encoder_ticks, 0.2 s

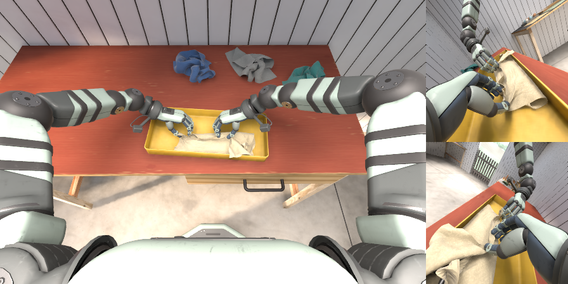R joints 96 24 41 81 -3 -39 -85, 472 -37 899, -29 21 -94, 15 97 17, 22, tips 13 22 104, 17 56 106, 3 57 105, -11 57 102. L joints 89 32 43 72 -7 -51 -93, 487 104 883, -28 -31 -91, -14 95 -28, 23, tips 13 -21 104, 17 -56 105, 4 -57 105, -10 -57 102. Torso joints 802. Base. Head 0 62. Camera 120 1 1516, 47 0 -88, 0 -100 0
3139,2315,2516,2965,2012,1610,1080,22,13,22,104,17,56,106,3,57,105,-11,57,102,3059,2407,2542,2862,1970,1471,991,23,13,-21,104,17,-56,105,4,-57,105,-10,-57,102,802,0,0,2048,2049,2753

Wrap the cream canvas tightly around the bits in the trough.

3158,2320,2512,2959,2004,1609,1065,22,12,21,105,18,57,106,3,57,105,-10,57,103,3070,2406,2539,2861,1966,1475,982,22,13,-21,104,17,-56,105,4,-57,105,-10,-57,102,802,0,0,2048,2050,2752
